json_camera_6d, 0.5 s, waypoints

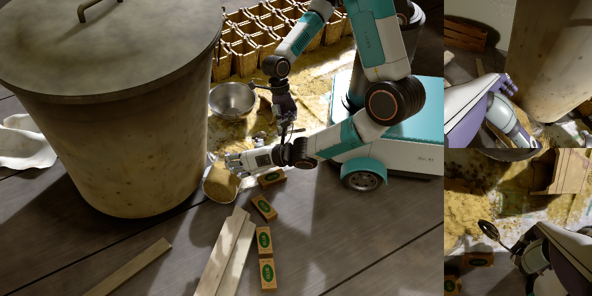R 202 -53 1553, 6 98 -20, 28 17 94, 0, tips 16 41 121, 24 53 121, 6 55 122, -8 29 64, -17 31 56. L 51 8 1382, -40 -17 90, 87 -39 31, 93, tips 18 20 118, 24 -89 109, 5 -93 116, -14 -87 111, -33 -77 96. Camera 1204, -4 -69 -72
{"right": {"position": [0.202, -0.053, 1.553], "rotation": [-0.957, 0.117, 0.266, 0.283, 0.172, 0.943], "gripper": 0.000, "thumb": [0.016, 0.041, 0.121], "index": [0.024, 0.053, 0.121], "middle": [0.006, 0.055, 0.122], "ring": [-0.008, 0.029, 0.064], "little": [-0.017, 0.031, 0.056]}, "left": {"position": [0.051, 0.008, 1.382], "rotation": [-0.295, -0.905, -0.308, 0.866, -0.389, 0.314], "gripper": 0.093, "thumb": [0.018, 0.020, 0.118], "index": [0.024, -0.089, 0.109], "middle": [0.005, -0.093, 0.116], "ring": [-0.014, -0.087, 0.111], "little": [-0.033, -0.077, 0.096]}}

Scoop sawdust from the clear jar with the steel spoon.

{"right": {"position": [0.188, -0.003, 1.588], "rotation": [-0.959, 0.033, 0.283, 0.282, 0.244, 0.928], "gripper": 0.000, "thumb": [0.019, 0.052, 0.116], "index": [0.022, 0.046, 0.118], "middle": [0.006, 0.051, 0.120], "ring": [-0.008, 0.029, 0.063], "little": [-0.017, 0.031, 0.057]}, "left": {"position": [0.049, 0.007, 1.383], "rotation": [-0.294, -0.905, -0.308, 0.867, -0.388, 0.314], "gripper": 0.093, "thumb": [0.019, 0.020, 0.118], "index": [0.024, -0.089, 0.110], "middle": [0.004, -0.093, 0.116], "ring": [-0.014, -0.087, 0.111], "little": [-0.033, -0.077, 0.096]}}
